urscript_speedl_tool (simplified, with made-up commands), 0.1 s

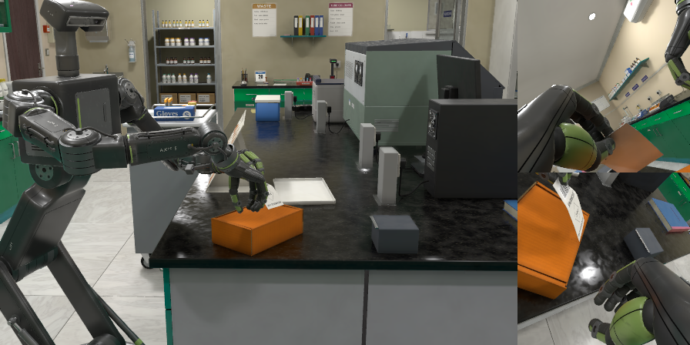R -38 436 1351, 0 100 1, 80 -1 60, 17, tips 15 31 124, 21 62 125, 4 63 125, -13 63 121, -27 66 109. L -16 414 1566, 66 50 -56, -38 86 33, 0, tips 15 -42 123, 20 -53 124, 4 -52 124, -12 -48 121, -28 -51 109. Base. Camera 600, 0 25 97, 100 1 0

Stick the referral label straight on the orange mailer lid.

right: speedl(in_tool([0.000, 0.000, 0.000, 0.00, 0.00, 0.00]), a=5)
right: rq_move(209)
right: set_thumb([0.000, 0.000, 0.000])
right: set_index([0.000, 0.000, 0.000])
right: set_middle([0.000, 0.000, 0.000])
right: set_ring([0.000, 0.000, 0.000])
right: set_little([0.000, 0.000, 0.000])
left: speedl(in_tool([0.059, -0.017, 0.030, 0.00, 0.11, 0.06]), a=5)
left: rq_move(255)
left: set_thumb([0.000, 0.000, 0.000])
left: set_index([0.000, 0.000, 0.000])
left: set_middle([0.000, 0.000, 0.000])
left: set_ring([0.000, 0.000, 0.000])
left: set_little([0.000, 0.000, 0.000])
set_base([0.000, 0.000, 0.12])
